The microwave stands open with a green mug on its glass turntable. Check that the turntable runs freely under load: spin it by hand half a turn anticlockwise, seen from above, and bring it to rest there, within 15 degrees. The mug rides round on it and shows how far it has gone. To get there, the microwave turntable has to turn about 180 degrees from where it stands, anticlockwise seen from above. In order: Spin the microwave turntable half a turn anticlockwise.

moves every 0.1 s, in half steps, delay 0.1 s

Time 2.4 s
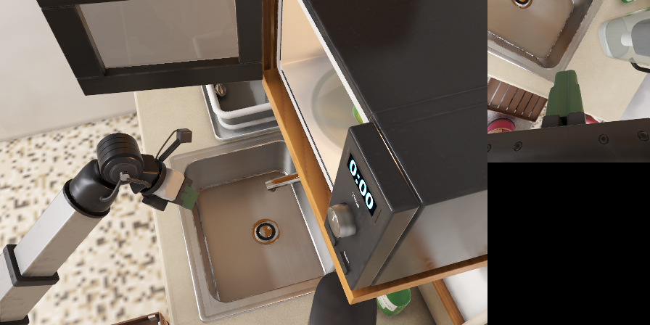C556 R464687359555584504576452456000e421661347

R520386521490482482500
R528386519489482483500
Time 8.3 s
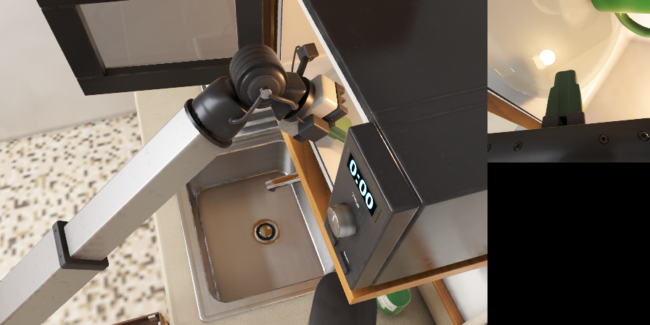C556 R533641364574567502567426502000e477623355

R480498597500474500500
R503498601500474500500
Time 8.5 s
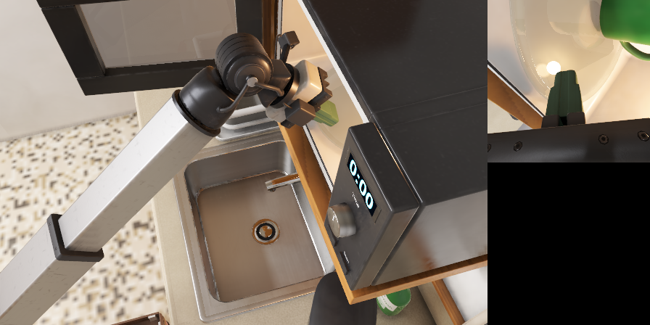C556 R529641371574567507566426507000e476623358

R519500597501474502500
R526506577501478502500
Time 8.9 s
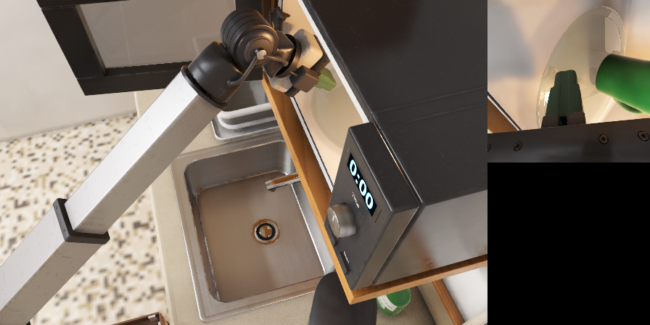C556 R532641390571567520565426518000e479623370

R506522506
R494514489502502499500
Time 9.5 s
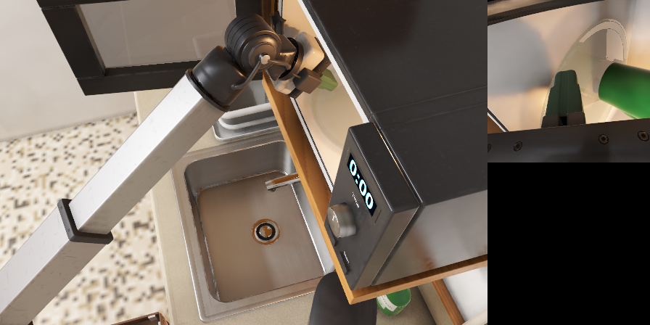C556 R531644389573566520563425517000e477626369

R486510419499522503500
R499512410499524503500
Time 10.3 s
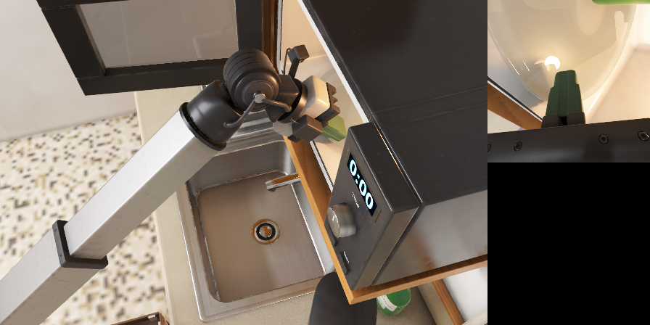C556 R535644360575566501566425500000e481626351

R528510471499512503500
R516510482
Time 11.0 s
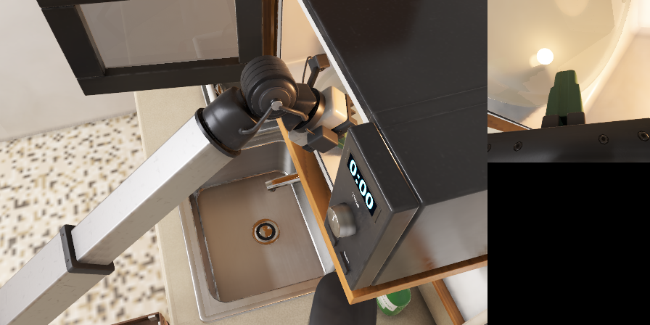C556 R539644356575566497566425497000e485626350

R485474492
R460472494
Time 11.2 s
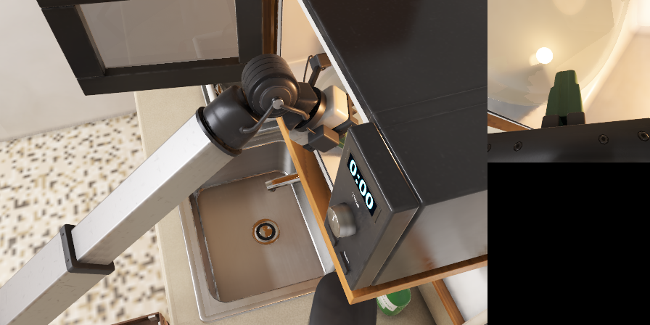C556 R539643356574567496567426496000e485625350

R433468493
R413466490
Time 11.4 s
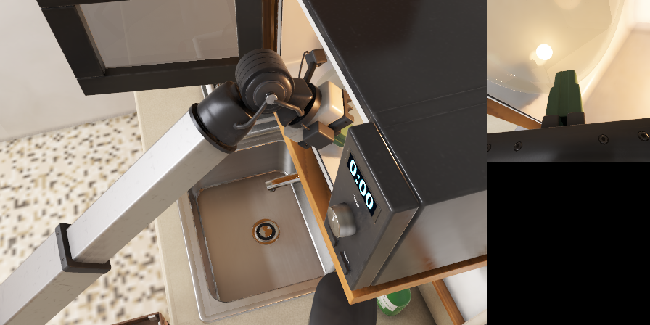C556 R534640355574567496567426496000e478621349

R400472488
R397482483500500500540
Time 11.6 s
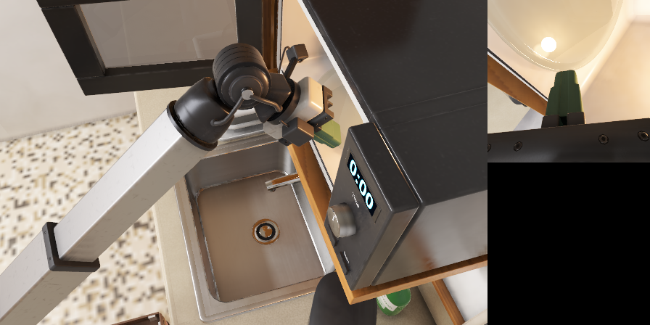C556 R527637355574567496567426496000e473620348

R397490478500500500540
R399494473500500500540
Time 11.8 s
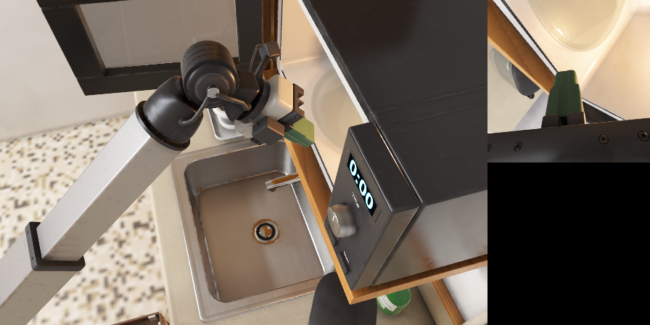C556 R516635353574567496567426496010e463618347

R400496470500500500540
R401500469500502500540
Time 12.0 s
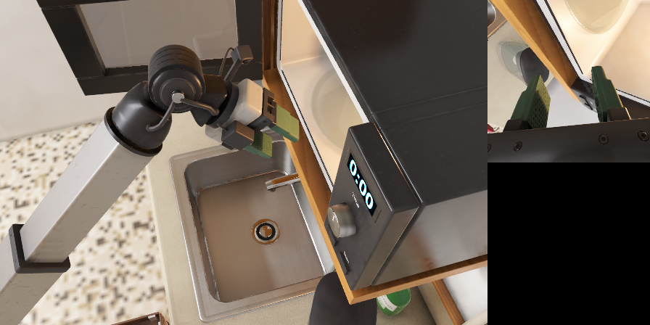C556 R506635351574567496567426496050e453618344

R414500472500500500516
R429502475
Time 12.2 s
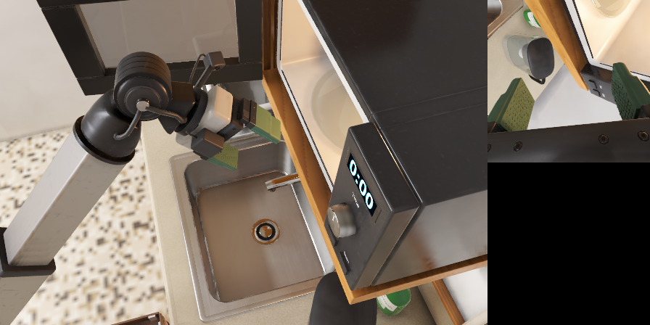C556 R495635347575567496566425496090e443619342

R448500480
R465502485
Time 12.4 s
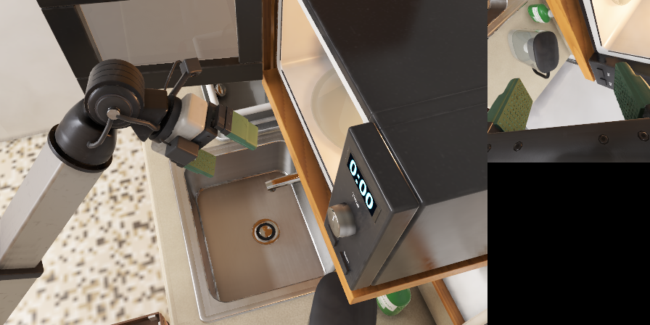C556 R487635345575567496566425496094e435619339

R482500492
hold
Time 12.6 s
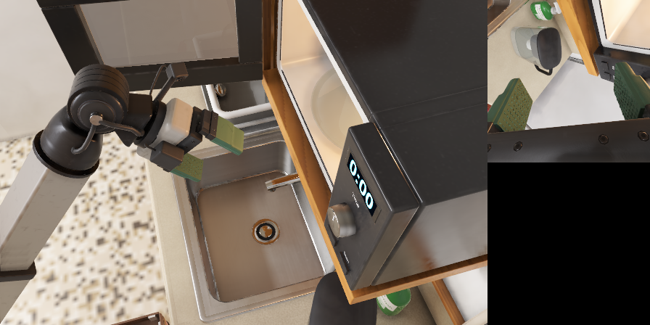C556 R483635343574567496566425496094e431620337

hold
hold
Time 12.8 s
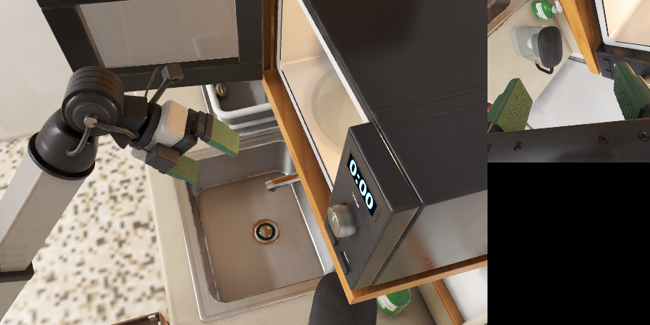C556 R482635343574567496567425496094e431620337

hold
hold
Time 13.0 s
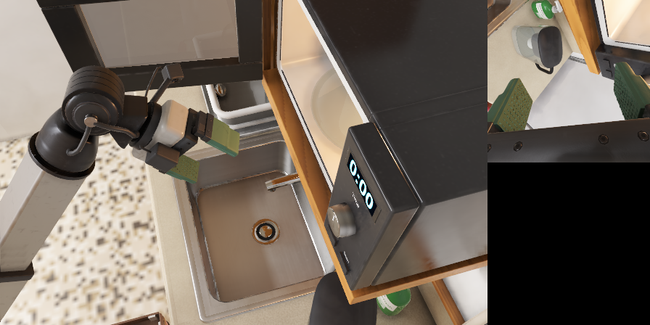C556 R482635343574567496567425496094e431620337

hold
hold
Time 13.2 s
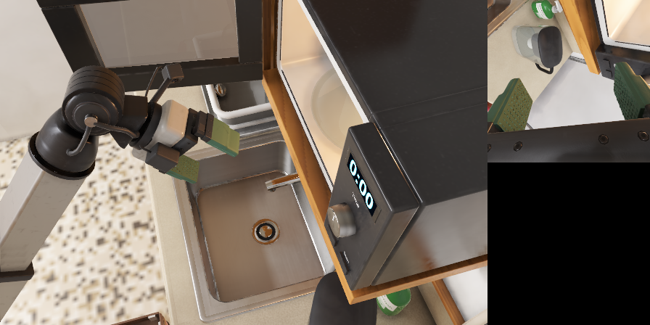C556 R482635343574567496567425496094e431620337

hold
hold
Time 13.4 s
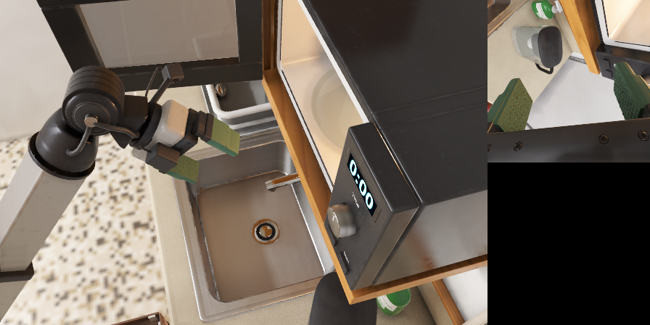C556 R482635343574567496567425496094e431620337

done
